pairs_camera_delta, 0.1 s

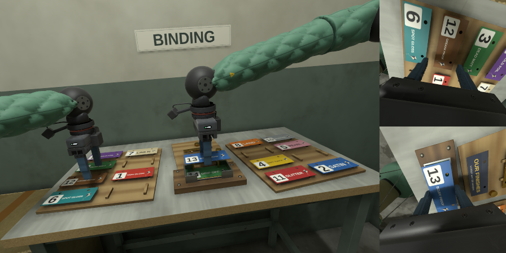R 46 86 530, 7 95 31, -11 -30 95, 55. L -304 131 562, 8 95 30, -9 -30 95, 69. Camera 331, -7 -95 -30

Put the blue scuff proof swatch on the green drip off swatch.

R: position x=+1 y=+0 z=+0 grip=-3 | L: position x=-28 y=+5 z=+2 rotation rx=+0.0 ry=+0.5 rz=+0.1
